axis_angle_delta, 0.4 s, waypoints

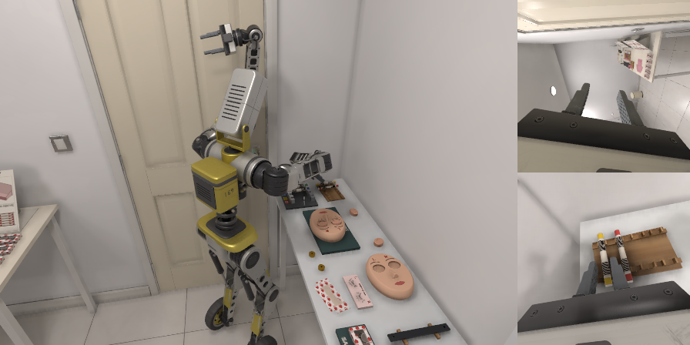R 595 -64 54, 60 -38 -71, -53 -85 0, 24. L 128 241 785, -81 57 -15, -6 -33 -94, 50. Base. Camera -660 -871 960, 60 62 -51, 71 -71 -3

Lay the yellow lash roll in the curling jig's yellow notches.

right position: 2.5 -1.6 -3.0; rotation: -0.38 0.89 0.24 0.1
left position: 0.0 0.0 0.0
base: 0.0 0.0 0.0
